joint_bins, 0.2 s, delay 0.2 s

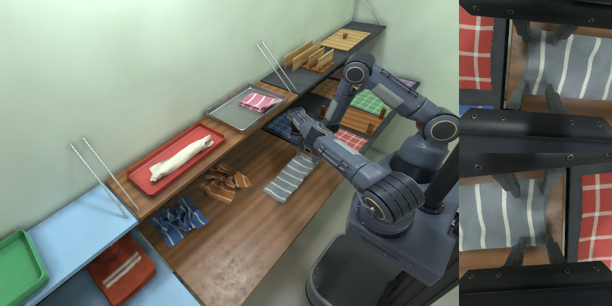R joints -22 67 -27 107 43 5 -34, 451 -148 37, 14 1 -99, 5 -100 0, 36. L joints -21 106 40 19 -55 81 -137, 539 -146 38, -20 -1 -98, -5 100 0, 36. Torso joints 590. Base. Camera 45 778 1013, 56 -47 -69, -71 -70 -10

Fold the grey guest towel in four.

131 131 132 127 128 122 128 83 130 128 127 132 127 123 128 83 128 128 128 128
